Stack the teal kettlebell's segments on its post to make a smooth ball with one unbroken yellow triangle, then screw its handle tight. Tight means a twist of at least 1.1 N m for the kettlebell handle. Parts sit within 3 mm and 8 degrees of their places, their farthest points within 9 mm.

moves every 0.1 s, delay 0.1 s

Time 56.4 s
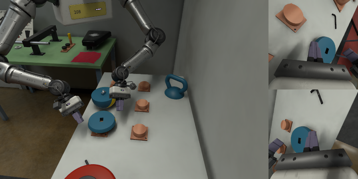C536 R439642380553568449416537461000e338585419 L481642399501568426415462464000e529586494

hold
hold
hold
R502508501 L498508499
R504517502 L496517499
R504526503e509516511 L496525499
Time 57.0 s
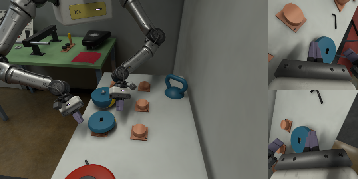C536 R439643380553568449416537461000e338586419 L481643399501568426414463464000e528587494

R503528502 L496528499
R506519503 L493519497
R510507504 L490507496
R510500504 L490500495
R510499504 L491500496
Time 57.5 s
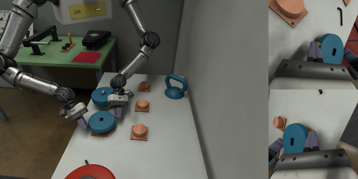C536 R441653382552568449415537462000e343592423 L478653398502568427414463464000e521591493

R511499504 L490499496
hold
hold
R511493504 L490493496
R511485504 L490485496
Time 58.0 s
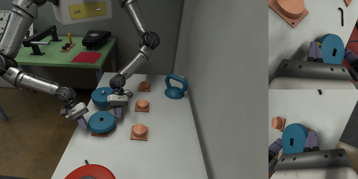C536 R441653382551569448414535462000e343593423 L478653398503568427414464463000e521591493

R511469504 L490469496
R509457506 L489456496498503503500
R507454515500503496500 L489453500498507503500
R506460528501508496500 L489458508498511503500e525478499
R505473543501512496500 L489471519499515503500
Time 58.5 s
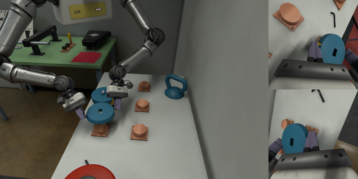C536 R441638385548569446413534466000e340588420 L478638400501569428412465466000e528586492

R505485551501514496500 L488484525499518503500
R504492554501516496500 L486492526498520503500
R503494554501517496500 L484494526498520504500
R504495553500517496500 L483494526498520504500
R505496553500517496500 L483495528498521504500
